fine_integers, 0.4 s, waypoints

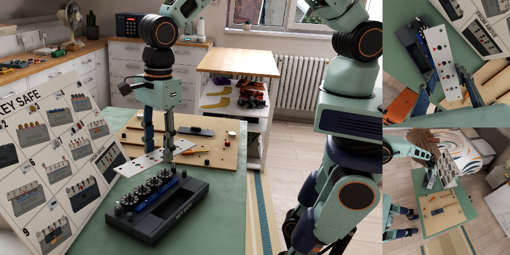R 444 375 112, 0 0 -100, 95 -32 0, 53. Base. Camera 120 995 476, 33 -86 -40, -92 -38 5
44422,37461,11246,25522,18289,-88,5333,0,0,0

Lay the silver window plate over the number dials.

42506,43530,9658,24079,20244,34,4389,4,2,0
